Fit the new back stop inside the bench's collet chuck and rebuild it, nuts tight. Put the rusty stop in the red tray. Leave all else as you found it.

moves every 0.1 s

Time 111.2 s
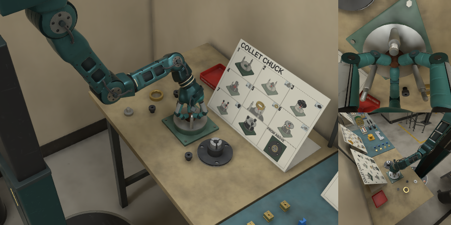C545 R517804553500600500411500545014t500485637i514508636m487507637e449740521

Rt500499500i496498500m499500499
Rt500501498i498499498m504498497
Rt500504496i495497495m508495495
Rt500506496i494497495m509495495
R500498500
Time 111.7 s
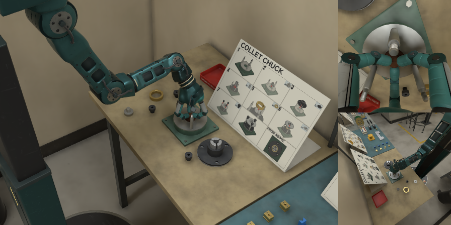C545 R517805553500600500411500545012t500485636i512507636m488507636e449740521

R500488500m507496496
R500476500
R500465500
R500457500i493496495m508495495
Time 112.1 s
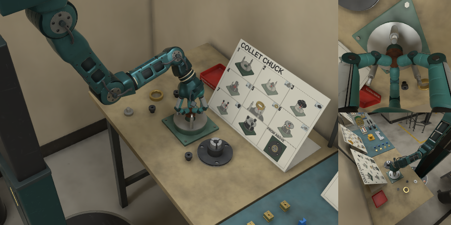C545 R517796552500600500411500545012t500485636i512507636m488507636e449740520

R501454502t500506496m509494494
R503457506500499500500t500507496i491495494
R507466516499493499500
R512476525497487497500
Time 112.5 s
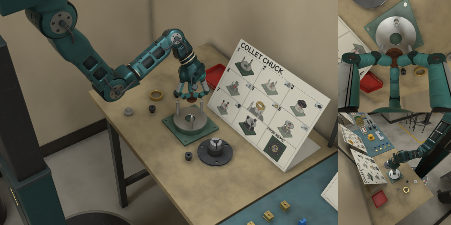C545 R518779555501600500409501542011t500486636i512507636m488507636e451738523

R515483532496483496500m510494493
R516485535497482496500
R516485536497482496500
R516485536497482496500
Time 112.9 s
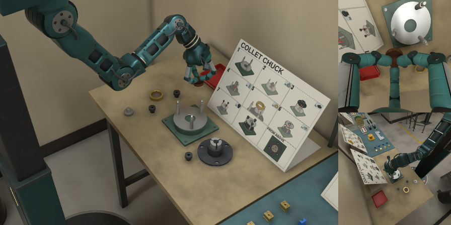C545 R525772569507600496402508518011t500486636i512507636m488507636e456733532

R516485535497482496500
R517485536498481496500
R517485536498481496500
R516485536498482495500
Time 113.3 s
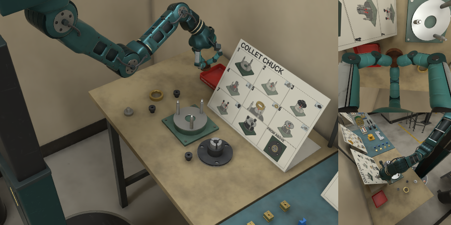C545 R532766584514599494401513490011t500486636i512507636m488507636e462727540

R516485535498482495500
R516485535497482495500
R516484535497482496500
R516484535498482496500
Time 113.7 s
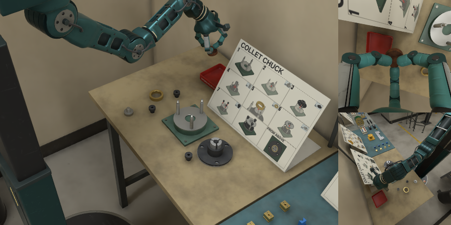C545 R539760599521598494408518465011t500486636i512507636m488507636e466718548

R516485535498482496500
R515486533498483496500
R512488526498486496500
R509492518499490497500i491495493m509493493
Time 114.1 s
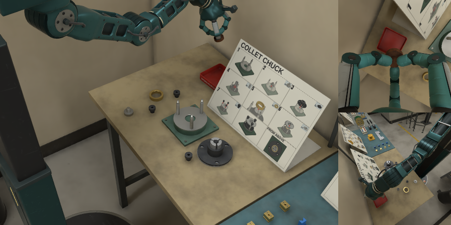C545 R544755612527596496419520445011t500486636i512507636m488507636e471707555

R504496509m509493493
Rm509493493
Rm509493493
R500499500m509493493
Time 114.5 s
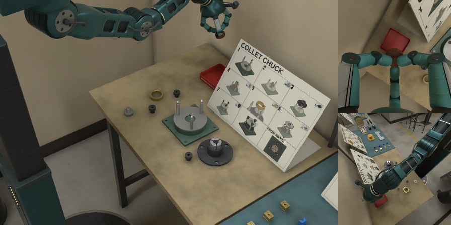C545 R546754615529596497423522440011t500486636i512507636m488507636e472705557

Rm509493493
Rm509493493
Rm509493493
R500502500m509493493e500504499
R500508499m509493494e500509499
R500514499m509493494e500515499
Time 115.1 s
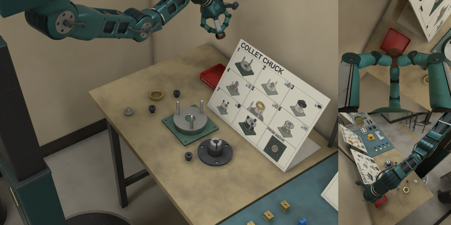C545 R546755615529596497423522440011t500486636i512507636m488507636e472706557

R500519500m509493494e500519500
R500524500m509493493e500522500
R500528500m509493493e500523500
R499525500m509493493e500523500
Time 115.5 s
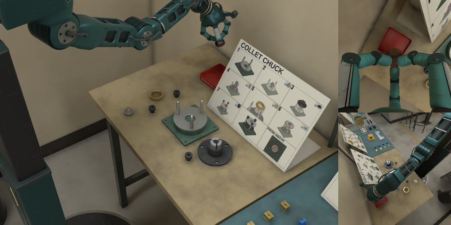C545 R546765615529596497423522440011t500486636i512507636m488507636e472715557

R499522500m509493493e500523500
R500521500m509493493e500523500
R500523500m509493493e500523500
R500523500m509493493e500523500
